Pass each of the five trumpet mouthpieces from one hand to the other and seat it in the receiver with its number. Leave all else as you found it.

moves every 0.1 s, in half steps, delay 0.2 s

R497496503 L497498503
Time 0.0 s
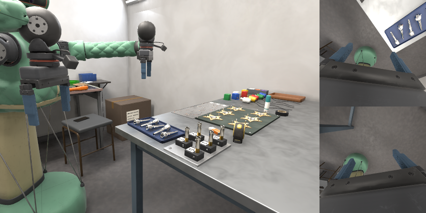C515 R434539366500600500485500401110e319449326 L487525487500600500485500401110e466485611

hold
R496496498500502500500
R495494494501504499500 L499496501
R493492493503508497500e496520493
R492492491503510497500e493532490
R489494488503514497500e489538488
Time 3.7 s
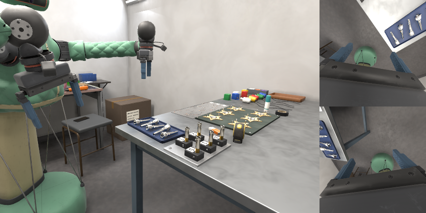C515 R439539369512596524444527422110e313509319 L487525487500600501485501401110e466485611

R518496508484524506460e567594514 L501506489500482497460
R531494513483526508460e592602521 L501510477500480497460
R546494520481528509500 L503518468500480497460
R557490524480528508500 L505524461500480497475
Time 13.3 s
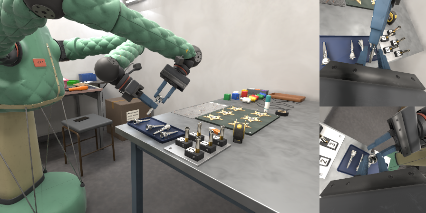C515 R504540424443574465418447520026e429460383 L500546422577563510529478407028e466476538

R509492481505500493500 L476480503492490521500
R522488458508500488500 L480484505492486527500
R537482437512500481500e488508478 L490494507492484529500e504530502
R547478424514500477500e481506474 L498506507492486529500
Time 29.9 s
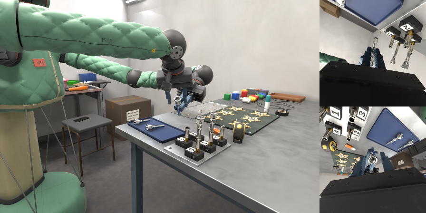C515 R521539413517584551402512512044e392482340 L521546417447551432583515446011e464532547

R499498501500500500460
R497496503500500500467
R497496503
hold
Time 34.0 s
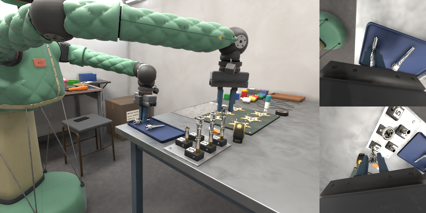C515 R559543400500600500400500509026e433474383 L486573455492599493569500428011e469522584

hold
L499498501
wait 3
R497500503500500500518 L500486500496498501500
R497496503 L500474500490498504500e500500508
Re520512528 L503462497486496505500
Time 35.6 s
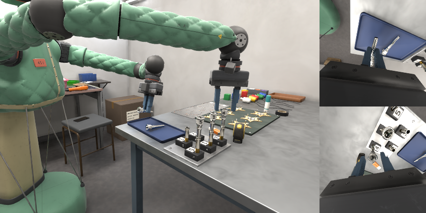C515 R559541401500600501400500509044e432473383 L490560451484594469575491435011e468524589

R424466529525500480500e429502408 L528470474480492508500
R405470533525500480500e418502404 L527474473481494506500
R401476537523500481500e419510414 L530476473481494506500
R401484539523500484500e420524421 L531478474480492508500
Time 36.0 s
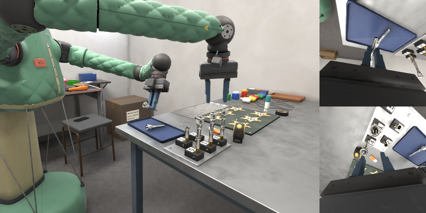C515 R550535404511598514401510510044e419470366 L496554445481587455580487441011e467528588

R399490541523500484500e421528429 L534480475480492508500
R399494541523498484500e421532434 L535482473480494508500
R399496541523498484500e422532441 L531484472480494508500
R405500544526500481500 L531482472480492508500
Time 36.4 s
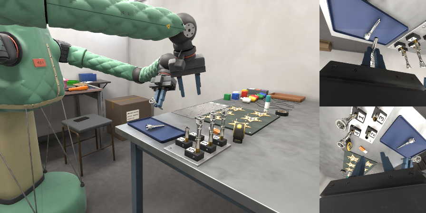C515 R529531412524592530403522513044e398471346 L503550439479579443583483447011e466532585

R414506546528500480500 L531484474480492508500
R446510536523500481500 L526486479484494506500
R473510527519500485500 L521490484488496505500
R492504515513498491500 L510492493491496502500
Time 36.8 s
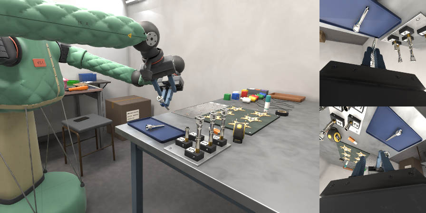C515 R510532420536582545407532517044e380477333 L510547433478569431587482454011e465537581

hold
R498498504 L498496504
hold
R497496503
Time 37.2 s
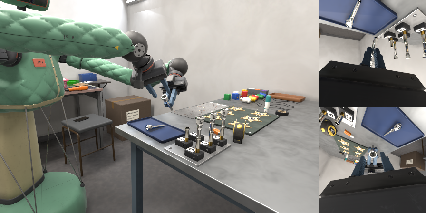C515 R507533423542574553409537520044e375482330 L513546431478564427588481457011e464539579

L499496501
R501504507
R509516516
R513522520 L497496503
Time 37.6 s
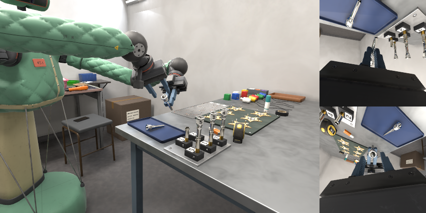C515 R507533423542574553409537520044e375482330 L513546431478564427588481457011e464539579

R513520520
R508516517
R502508511e525504512
R500500506500500500500
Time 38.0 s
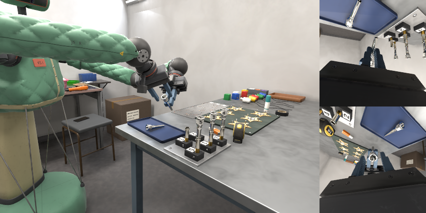C515 R510538426542574553409537520044e379484332 L513546431478564427588481457011e464539579

hold
hold
R499496501500500500460
R499498501500500500460
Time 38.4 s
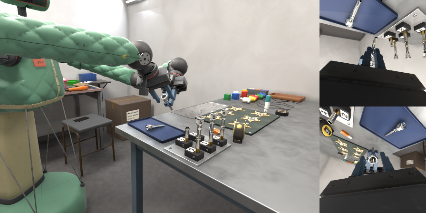C515 R510539428541574553409537520044e380483333 L513546431478564427588481457011e464539579

R497496503500500500460
R497496503
L499496501500502500517
hold
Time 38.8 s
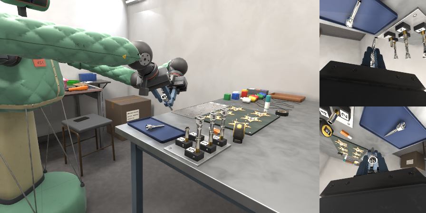C515 R510539427541574553409537520026e380483333 L513546431478564427588481457011e464539579

L499496501500500500500
hold
hold
hold
hold
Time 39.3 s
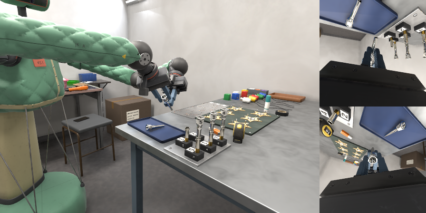C515 R510539427541574553409537520026e380483333 L513546431478564427588481456011e464539579

hold
L498496504
L501488516507504496500
R501494501499500501500 L502480528515510492500
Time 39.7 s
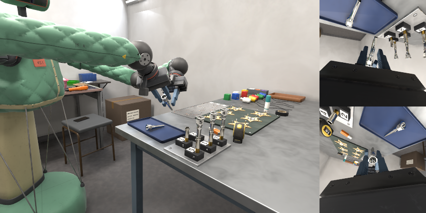C515 R510540428541574553409537520026e380483333 L513546430478564427588481456028e464539578

R515488492493500507500 L497478532522514488500e517444489
R532482482484500512500 L491486532528516486500
R551470470477500516500 L485498528530518483500
R563460459471500521500 L478512520532520484500
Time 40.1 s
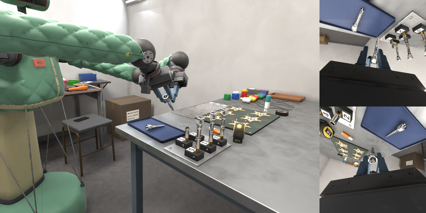C515 R513539426539577551408534518026e382482334 L513543436477574437583481448028e466532580

R567452452469502523500e586450565 L471526513532520484500
R565454449468502524500e589448573 L467532506530518483500
R562462449468500524500e591460579 L466542501530518483500
R554474456468500524500e590468583 L469544499530518483500
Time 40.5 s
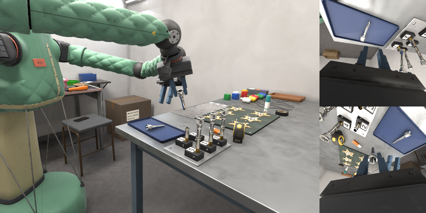C515 R526531417526590534403523513026e395473343 L509548439479589459573486433028e469522577

R548496464468500524500 L473550497532520484500
R539516478468502521500 L480546499530518486500
R527534491472502520500 L485540498526516487500
R516540499478500515500 L490528501520512490500
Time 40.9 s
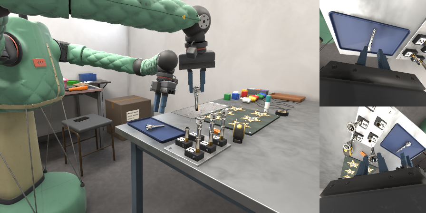C515 R537529408509599513401508509026e410464357 L503558438486597482562494421028e470516570

R506526503488500508500 L493512501
R500506503494500503500 L497500503503502497500
hold
hold
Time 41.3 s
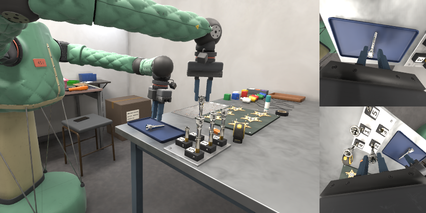C515 R541536407500600500400500509026e420465368 L502564438491599495556501417028e470514563

R498502504 L499518501
R498510504 L499538501e495522488
R498512504 L499544501
R497512503 L500532503
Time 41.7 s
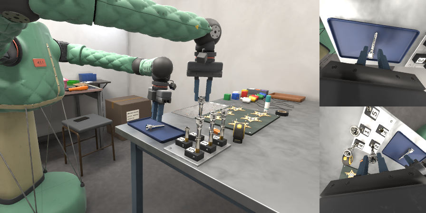C515 R541536407500600500400500509026e420465368 L501566438491599495556500417028e470515563

R497516503 L499520501499500499500
R497520503 L497510503499500499472
R497522503e518522516
R497524503
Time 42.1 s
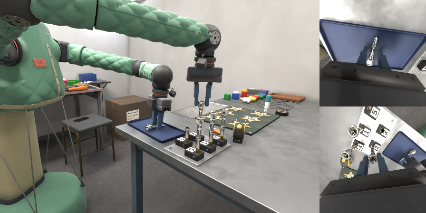C515 R541540408500600500400500509026e420467368 L502573438492599494556500417028e469518563

R499520501500500500500
R499520501
hold
hold
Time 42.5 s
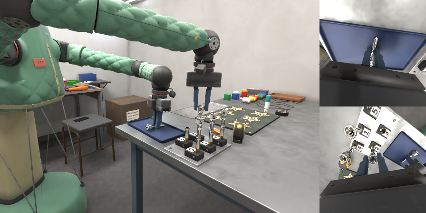C515 R541544408500600500400500509026e421468368 L501574438492599494556500417011e469519563

R497502503500500500518 L500482500495498507500
R497496503 L499468499489498515500
L502454496483496523500
L502448493480496529500
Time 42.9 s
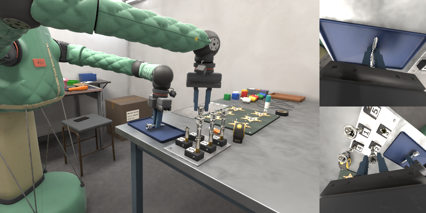C515 R541545407500600500400500509029e421468368 L502572438489599492556500417011e469519563

L505446487480496532500
R497490503 L506454483482496530500e493516471
R499478501 L509458481480494529500
R497462503 L511460476480494529500
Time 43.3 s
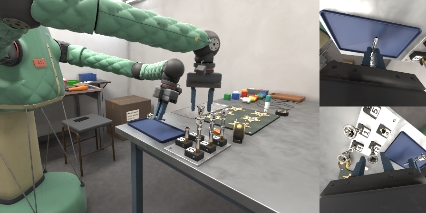C515 R541545408500600500400500509044e421468368 L503563436471594480558501419011e469522564

R488454505504500496500 L512464475479496530500
R476450506510500491500e481498479 L513468472479496530500
R455452504516500488500e458498457 L514470471479494530500
R433454507518500487500e446502444 L514470468480496529500
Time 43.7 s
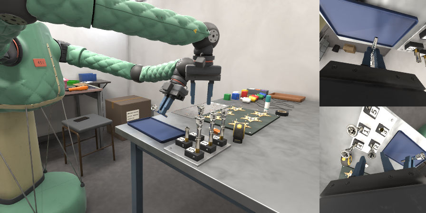C515 R540537408502600502400502509044e419466367 L506555430451579465561503421011e468525559

R420460508518500487500e433508436 L517474468480496532500
R415472510518500487500e432514438 L516476467480496532500
R416484515518500487500e432524440 L517480471480494529500
R419494518519500485500e430532442 L517480471480494529500
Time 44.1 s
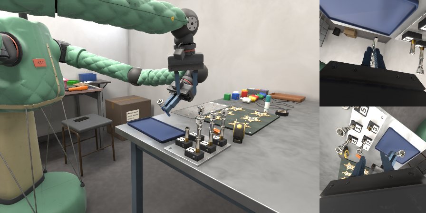C515 R526529409512598514401511510044e404463353 L510550423436560453563505422011e465529549

R443506517519498488500e451538458 L512484478483496526500
R470514514517500489500e476536476 L507488480488496519500
R488512511 L503492492492498510500
R494502505503500497500
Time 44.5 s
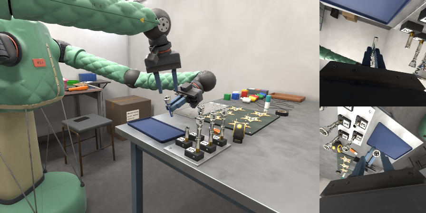C515 R512529412522594527403519511044e388467340 L513546417428540444564508424011e462531538

hold
R497496503
R499500501
R503514506501500501500 L497496503
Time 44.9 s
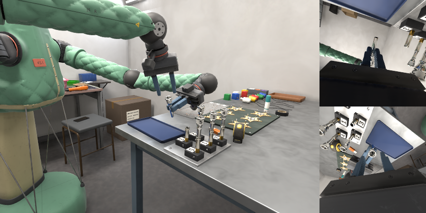C515 R511531412524593529403521512044e385469338 L514546416427537443564508424011e461532536

R507528510
R508532512
R507524510500498500500
R502514509
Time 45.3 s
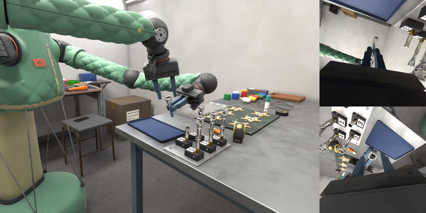C515 R512534413523593530403520512044e387471338 L514546416427537443564508424011e461532536

R500506506500500500500
hold
hold
R499496501500500500460
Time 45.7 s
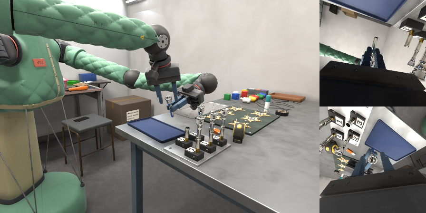C515 R513538414523593530403520511044e389473339 L514546416427537443564508424011e461532536

R499496501500500500460
R498496504500500500460
R498496504500500500467
hold
hold
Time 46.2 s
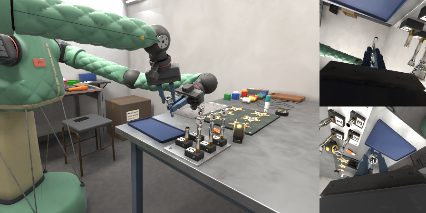C515 R513538414522593531403520512026e389473339 L514546416427537443564508424011e461532536

L496496501500500500517
hold
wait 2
L498494504
L505490512
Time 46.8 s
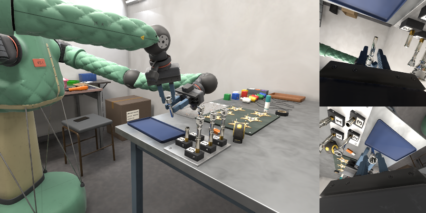C515 R513539415522593531403520512026e389473339 L514546416427537443564508424028e461532535

R499494499497500500500 L515486522
R508488485493500504500 L521484532
R520480468487500509500 L522482539
R533472451481500515500e553476541 L522482545
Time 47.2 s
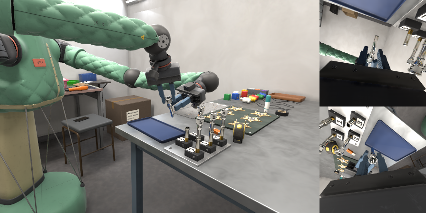C515 R513538414522593530403520511026e389473339 L515545418427537443564508424028e462530536

R545466437477500519500 L519482548
R548468434472500520500 L515482549
R542486445472500520500 L511482547
R531504463477500516500 L508486544e503486506
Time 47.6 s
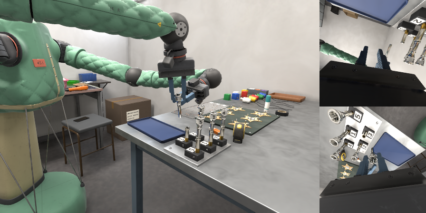C515 R522533402511598516401509509026e396467345 L521541427427537443564508424028e463529541

R518518484481500512500 L504490534e501486499
R504514496487500506500 L501492518e499484484
R501502501
R499496501
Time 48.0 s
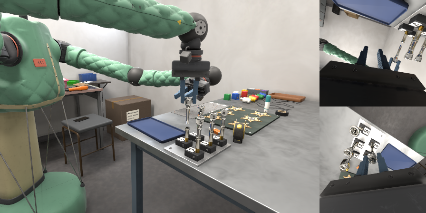C515 R527535395501600502400500508026e406464354 L523540435427537443564508424028e465529548

hold
hold
hold
R497502503 L496496504
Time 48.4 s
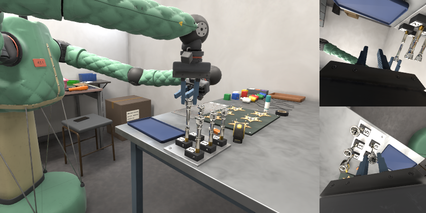C515 R528536395500600500400500508026e408464355 L523539435427537443564508424028e465529548

R497508503
R499510501 L497496503
R499512501
R497518503
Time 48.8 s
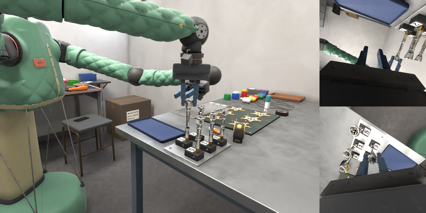C515 R528537395500600500400500508026e408465355 L523539436427537443564508424028e465529549

R497522503e521520514
R499522501e522518515
R499522501
R499518501
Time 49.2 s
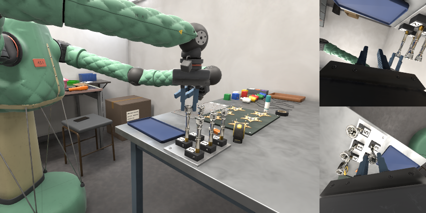C515 R528542395500600500400500508026e408466355 L523539435427537443564508424028e465529548

R499518501
hold
R497506503500500500500
hold
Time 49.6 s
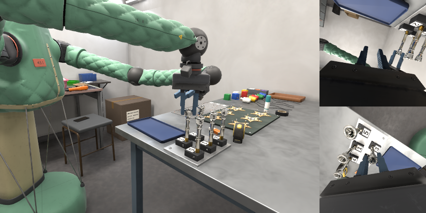C515 R528545395500600500400500508026e409467355 L523539436427537443564508424028e465529548

hold
R497502503
R497498503500500500518
R497496503
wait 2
R498492504
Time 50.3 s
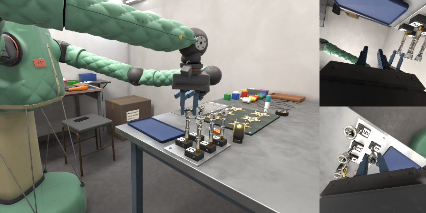C515 R528545395500600500400500508038e408468355 L523540435427537443564509424028e465529548

R498476504
R497460503
R499450501
R499444501e516488518
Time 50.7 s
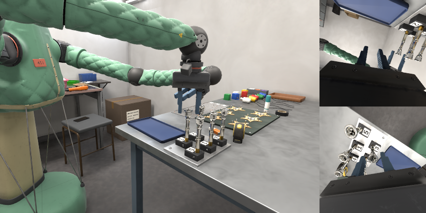C515 R528542395500600500400500508044e408467355 L523539435427537443564508424028e465529548

R497430503e515480519
R497418503e515480519
R497424503e515482519
R497440503
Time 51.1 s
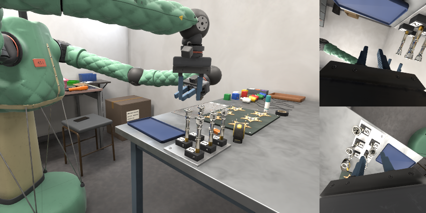C515 R528530395500600500400500508044e407462356 L523539436427537443564508424028e465529548

R499466501
hold
hold
hold
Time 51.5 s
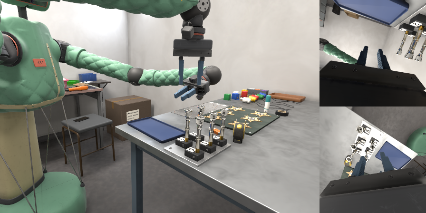C515 R528520395500600500400500508044e406457357 L523539436427537443564508424028e465529548

hold
hold
hold
hold
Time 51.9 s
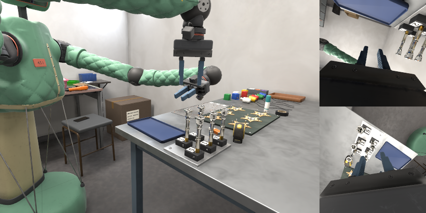C515 R528520395500600500400500508044e406457357 L523539435427537443564508424028e465529548

hold
hold
hold
hold
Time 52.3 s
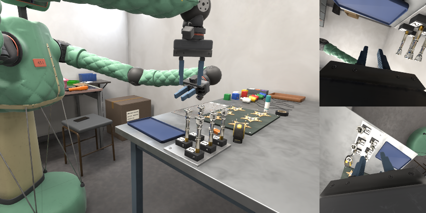C515 R528520395500600500400500508044e406457357 L523539435427537443564508424028e465529548

done
